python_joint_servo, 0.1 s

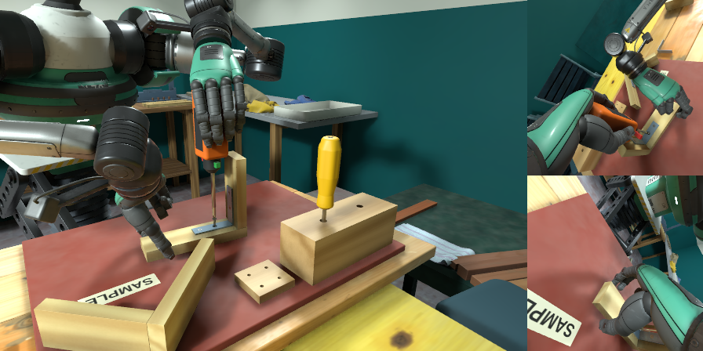R joints 84 45 -84 91 -60 85 53, 446 -101 34, 11 35 -93, -95 31 0, 62, tips 15 8 125, 24 85 126, 6 85 125, -10 40 66, -21 39 59. L joints 92 35 -70 113 70 -77 27, 485 -11 195, 3 6 -100, -67 74 2, 31, tips 33 -28 123, 19 -77 125, 4 -70 125, -13 -66 121, -28 -71 109. Torso joints 194. Base. Camera 862 -392 312, -55 76 -33, 81 59 0
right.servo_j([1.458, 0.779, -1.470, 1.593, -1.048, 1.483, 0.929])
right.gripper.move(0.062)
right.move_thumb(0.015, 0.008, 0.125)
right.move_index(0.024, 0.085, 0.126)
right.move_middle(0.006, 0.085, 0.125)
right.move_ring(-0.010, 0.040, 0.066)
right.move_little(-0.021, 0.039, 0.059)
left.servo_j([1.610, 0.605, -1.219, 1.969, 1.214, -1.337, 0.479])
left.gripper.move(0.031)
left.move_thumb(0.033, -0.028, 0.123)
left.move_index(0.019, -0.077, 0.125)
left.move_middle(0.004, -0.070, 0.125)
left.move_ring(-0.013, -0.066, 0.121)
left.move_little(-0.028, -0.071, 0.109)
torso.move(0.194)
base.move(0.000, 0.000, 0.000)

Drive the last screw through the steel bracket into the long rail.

right.servo_j([1.458, 0.779, -1.470, 1.595, -1.048, 1.483, 0.929])
right.move_index(0.024, 0.086, 0.126)
left.servo_j([1.607, 0.608, -1.220, 1.974, 1.211, -1.335, 0.481])
left.gripper.move(0.016)
left.move_thumb(0.027, -0.066, 0.105)
left.move_index(0.020, -0.053, 0.119)
left.move_middle(0.005, -0.057, 0.120)
left.move_ring(-0.013, -0.065, 0.121)
